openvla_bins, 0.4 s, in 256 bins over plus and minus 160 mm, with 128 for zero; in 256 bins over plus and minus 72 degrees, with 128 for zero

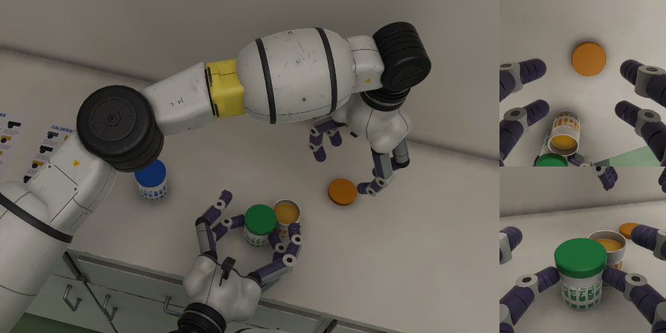R 20 125 1121, 42 -64 65, 90 41 -17, 133, tips 30 -87 235, 29 72 234, -29 38 232, -29 -44 235. L 222 -10 1156, -8 51 86, 74 60 -29, 90, tips 30 58 235, 29 -57 235, -29 -58 234, -29 58 234. Camera 1110, 6 -51 -86

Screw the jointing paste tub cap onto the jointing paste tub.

128 130 129 128 128 128 168 128 128 128 128 128 128 128 128 128 128 128 128 134 136 136 129 125 123 113 128 128 128 128 128 128 128 128 128 128 128 128
